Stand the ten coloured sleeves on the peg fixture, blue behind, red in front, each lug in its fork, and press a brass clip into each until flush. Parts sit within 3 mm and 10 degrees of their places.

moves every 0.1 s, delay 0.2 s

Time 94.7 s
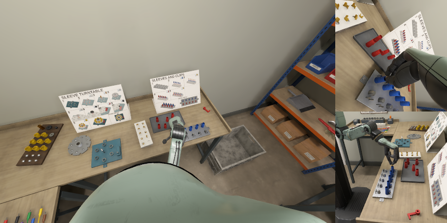C551 R518698366533593516469494595000t520547649i531563650m508563650r487549574e497665248 E483552

R498502500r500500501
R498501500500500501500
R500500501498500507500t500503499m500499499
R503499502495500514500
R506499503495500517500
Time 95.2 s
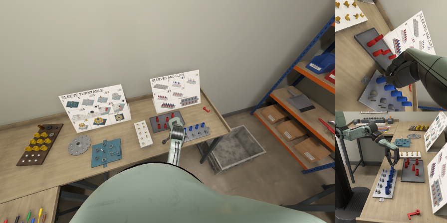C551 R518699366532593516469494595000t520547649i531564650m508563650r487549574e497665247 E483552

R507500503495500517500
R506501502495500514500
R505501501497500510500
R504501500498500507500
R503500500498500505500
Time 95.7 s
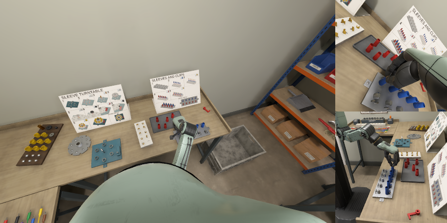C551 R519700367505600508471494595000t520547649i531564650m508563650r487549574e501664257 E483552

hold
hold
hold
Rt500499500i500501500m500501500
Rt500501500
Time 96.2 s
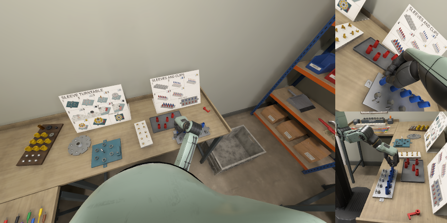C551 R520700367497600505471494596000t520547649i531564650m508563650r487549574e503663259 E483552

Rt500501500
Rt500501500i500501500m500501500
Ri500501500
hold
Ri500501500m500501500
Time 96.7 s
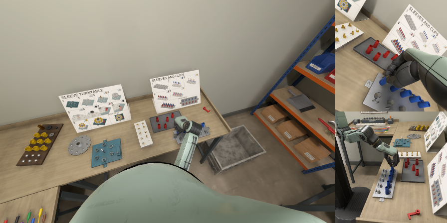C551 R520700367497600505471494596000t520547649i531565650m508565650r487549574e503663259 E483552

hold
Ri500501500
Ri500501500m500501500
hold
Ri500501500
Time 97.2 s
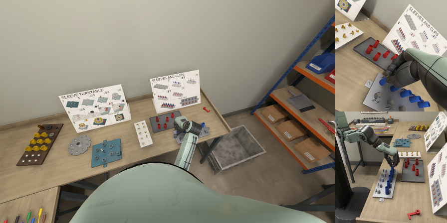C551 R520700367497600505471494596000t520547649i532567650m508566650r487549574e503663259 E483552

Rm500501500
Ri500501500
hold
Ri500501500m500501500
hold
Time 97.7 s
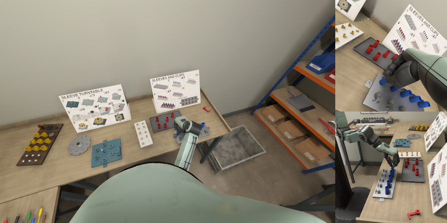C551 R520700367497600505471494596001t520547649i532568650m508567650r487549574e503663259 E483552

Ri500501500
Rm500501500
R500500499i500501500
R500499499
R500497500i500501500m500501500
R500493501501500500500
R500491502502500500500i500501500
R499493504504500501500m500501500
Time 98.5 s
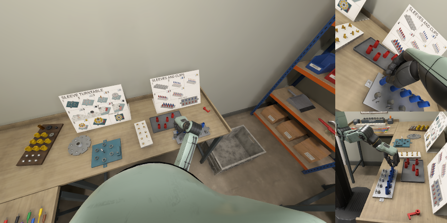C551 R520700367497600505471494596003t520547649i532570650m508569650r487549574e503663259 E483552

R499497506505500501500i500501500
R499502505504500501500
R499506503503500501500i500501500m500501500
R500507502
R500506501i500501500
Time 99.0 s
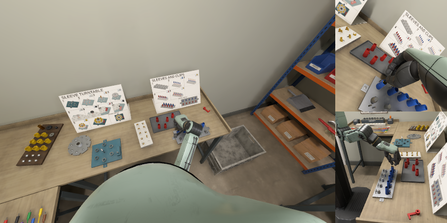C551 R520697370496599512471487595004t520547649i532571650m509570650r487549574e502664259 E483552

R500504500m500501500
R500503500i500501500
hold
Ri500501500m500501500
hold
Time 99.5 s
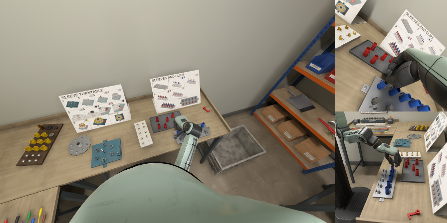C551 R520700370496599513471486595005t520548649i532572650m509571650r487549574e502664258 E483552

Ri500501500
Rm500501500
Ri500501500
R499500500
R497492501500501500500i500501500m500501500
R491485502499503500500
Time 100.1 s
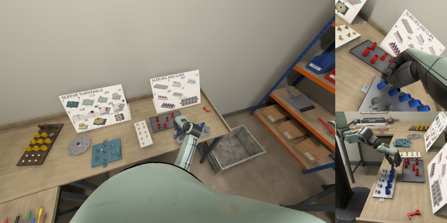C551 R520700370496599513471486595006t520548648i532574650m509573650r487549574e502664258 E483552

R477487503498507500500i500501500
R465493504497512499500m500501500
R466498504498512499500i500501500
R474501503500508500500
R487502501500504500500m500501500
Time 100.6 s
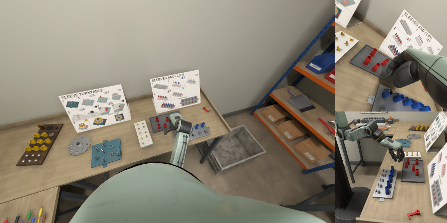C551 R508695372498599510484490598008t520548649i532575650m509574650r487549574e500664257 E483552

hold
hold
R500500500t500498500i499500500r500500501
Rt500495500r500499503
Rt500493500i500501500m500501500r500499504
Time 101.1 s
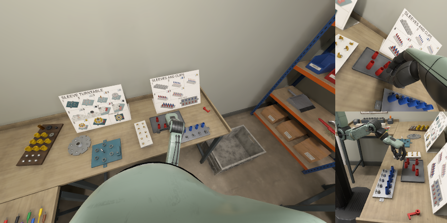C551 R503695372499599510490490599009t520547649i531576650m509575650r487549575e498664255 E483552

Rt500491500i500504500m500505500
Rt500490500i500508500m500508500r500500502
Rt500489500i500510500m500510500
Rt500489500i500511500m500511500r500500501
Rt500488500i500511500m500511500
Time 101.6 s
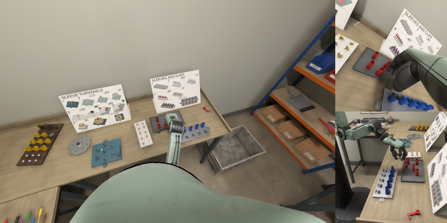C551 R503695372499599510490490599026t520536649i531581650m509581650r487548579e498664255 E483552

Rt500488500i500511500m500511500
Rt500488500i500511500m500511500
Rt500489500i500511500m499511500
Rt500489500i500511500m499511500
Rt500489500i500511500m500511500
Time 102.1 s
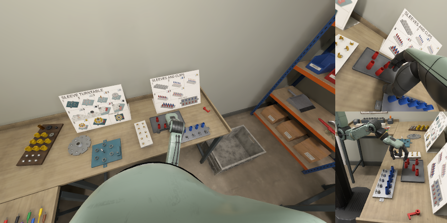C551 R503695372499599510490490599062t520518649i531599650m509599650r487548579e498664255 E483552

R496499501500501501500t500508500i500495500m500494500
R489499503498503501500t500513500i500490500m500488500
R478497505495505501500t500512500
R466496508493509501500t500508500i500493500m500492500
R457495509493513500500t500508500i500492500m500492500
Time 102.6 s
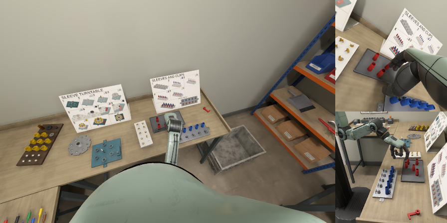C551 R500695373498600508493492599060t520520649i531600650m508598650r487548579e498664256 E483552

R451494509494515500500t500508500i500490500m500490500
R448495508496517500500t500509500i500489500m500489500
R446499506498520500500t500509500i500489500m500489500
R446503505500521499500t500509500i500489500m500489500
R454512503502517499500t500504500m500494500
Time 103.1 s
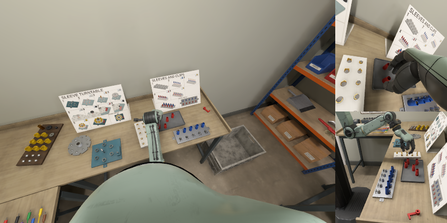C551 R475693377499600498521502598035t520531649i531586650m508584650r487548579e492662267 E483552

R464522500502513500500t500503500i500493500m500495500
R480524499501508500500t500502499i499497499m500498499r500500499
R492520499t500501500i500497500m500498500r500500501
R499512499
Ri500499500r500500501
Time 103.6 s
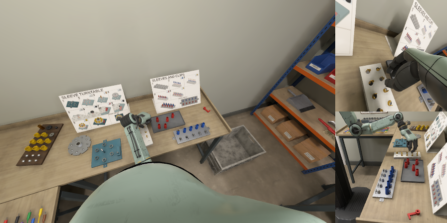C551 R456702378500600500545500589017t520539649i531575650m508574650r487548579e483660273 E483552

hold
Rt500501500
R500501500
R498506504500501500500
R496511508
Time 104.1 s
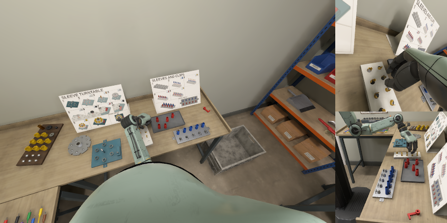C551 R456704378500600500545500589016t520539649i531574650m508574650r487548580e483660272 E483552

R496514507
R498515503
R500509500
hold
hold
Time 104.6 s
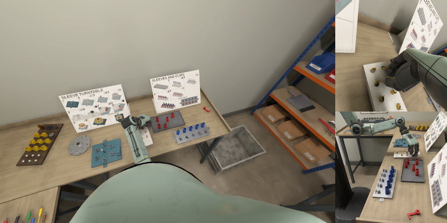C551 R454710380500600500546500589016t520539649i531574650m508574650r487548580e482659274 E483552

hold
Rt499502500i500499500m500498500
Rt499506500i500495500m500494500
R500499500t500506500
Rt500506500i500495500m500494500
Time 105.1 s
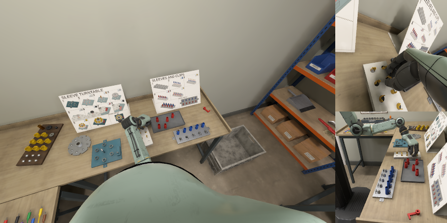C551 R454710380500600500546500589014t520540649i531573650m508573650r487548580e482659274 E483552

Rt500506500i500495500m500494500
Rt500505500i500495500m500494500
Ri500494500
Rt500504498i500499499m500499498r500500499
Rm500499498r500500497
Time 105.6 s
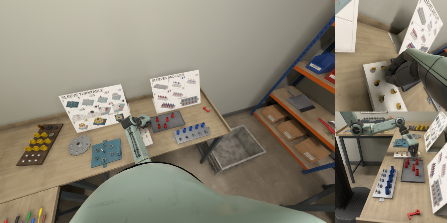C551 R454710380500600500546500589000t519548650i531565650m508564651r487548580e482659274 E483552

Rt501505498r500500496
R500499500t501503499
R500490500r500500497
R502479501
R509466503500499500500t500503499i499498499r500501498
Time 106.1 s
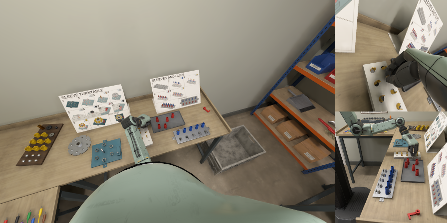C551 R454710380500600500546500589000t520549648i531566650m508565650r487548576e482659274 E483552

R520458504499497500500
R537460504497492499500
R553468503496487498500
R562479500496484498500
R566488498497483497500
